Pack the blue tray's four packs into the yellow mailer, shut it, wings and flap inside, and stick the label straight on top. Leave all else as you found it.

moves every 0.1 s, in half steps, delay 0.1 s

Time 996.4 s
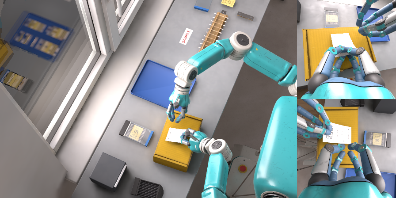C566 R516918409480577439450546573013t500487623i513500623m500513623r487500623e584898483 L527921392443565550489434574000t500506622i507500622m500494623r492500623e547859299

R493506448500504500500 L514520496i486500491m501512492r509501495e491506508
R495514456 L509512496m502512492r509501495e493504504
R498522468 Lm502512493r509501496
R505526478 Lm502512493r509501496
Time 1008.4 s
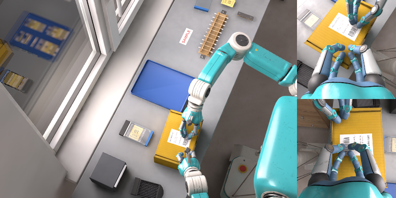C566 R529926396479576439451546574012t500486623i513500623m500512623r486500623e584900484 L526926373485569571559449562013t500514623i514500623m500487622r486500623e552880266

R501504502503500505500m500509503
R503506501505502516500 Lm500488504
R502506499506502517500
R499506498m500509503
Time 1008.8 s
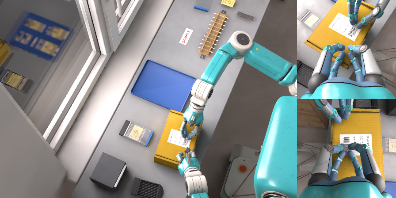C566 R529926396472576441447539575013t500486623i513500623m500513623r487500622e585899486 L526926373485569571559449562014t500514623i514500623m500487623r486500623e552879266

R495506492m500509503r499500501 Lm500488504
R491506479r498500502
R489508472m500509503 L501508497m500488503
R488508467
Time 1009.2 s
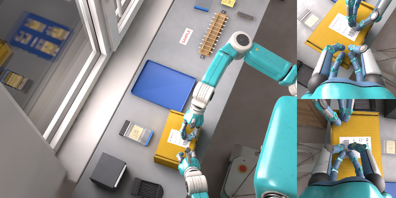C566 R528926393471576441447538576014t500486623i513500623m500514623r488500623e584899484 L526926373485569571559449562014t500514623i514500623m500486624r486500623e552879266

R488508467r497500502 L499506498
R489508469
R492508472r496500502
R494508483r495500502 Lm500489503
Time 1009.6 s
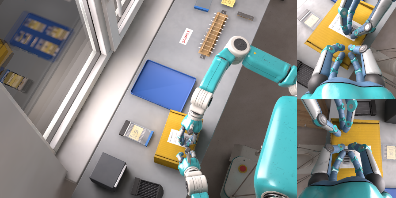C566 R526926387471576442447538576014t500486623i513500623m500514623r488500623e581898478 L526926373485569571559449562014t500514623i514500623m500486623r486500623e552879266

hold
Rm500508504
R498508497r494500502
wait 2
R500492500t500492500i509500500m500517502r485500501 L498494494t500508500i508500500m500480502r492500500
R503474508t500483500i517500500m500528501r474500500 L496478491t500517500i517500500m500469500r484500500
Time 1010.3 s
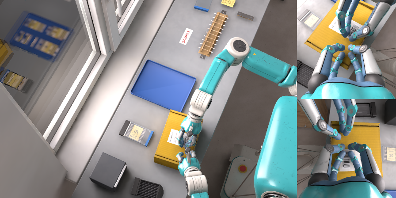C566 R526926386471576442447538576018t500485623i514500623m500516624r485500623e580898477 L526925373485569570559449563017t500515623i515500623m500484624r485500623e553880266

R507458529500504500500t500477500i524500500m500538497r466500498 L491462479500496500500t500523500i524500500m500459497r476500500
R512448549500510500500t500481500i521500500m500524497r480500499 L491450470500492500500t500519500i521500500m500464495r480500500
R517448567500516500500t500488500m500506498r492500500 L484446456500486500500m500482497
R519450578500518500500m500495500r501500500 L477446446500482500500m500505500
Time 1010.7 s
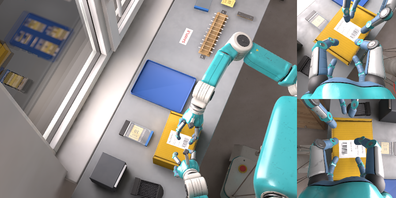C566 R528916396468576444453539579071t500462623i537500623m500547623r458500623e585893484 L523916366481569569555449566080t500538624i537500623m500445621r463500623e557881261

R520454580500518500500 L477450446500480500500m500514502
R518458572500516500500i501500500m500495500r502500500 L480456454500482500500m500514502
R514468555500512500500 L485466465500486500500m500509501
R509478537500508500500 L489476476500492500500
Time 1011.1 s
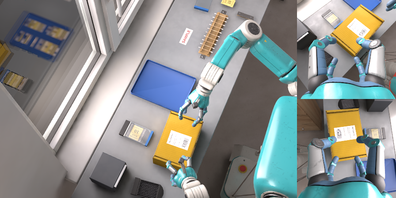C566 R531908410461576447462539584067t500460623i540500623m500541623r460500623e593890492 L518908357473569567547449572069t500539624i540500623m500457623r461500623e561883256

R505488518 L496488486500496500500
L498494494
R502498499
hold
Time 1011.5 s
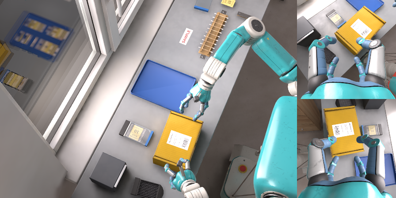C566 R532907414460576448464539585066t500460623i540500623m500540623r460500623e596889495 L517906354471569566545449573066t500539624i540500623m500460623r461500623e563884255

hold
hold
L503498501
hold
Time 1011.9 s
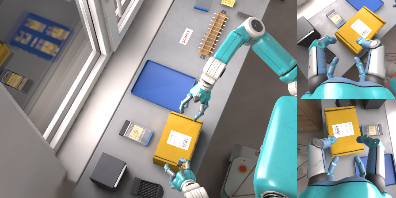C566 R532907414460576448463539585066t500460623i540500623m500540623r460500623e596889495 L517906354471569566545449573066t500539624i540500623m500460623r461500623e563884255

hold
hold
hold
hold
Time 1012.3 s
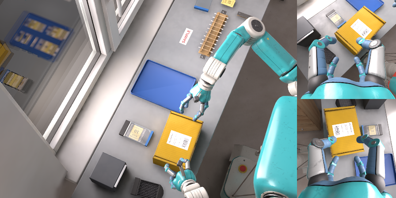C566 R532907414460576448463539585066t500460623i540500623m500540623r460500623e596889495 L517906354471569566545449573066t500539624i540500623m500460623r461500623e563884255

done
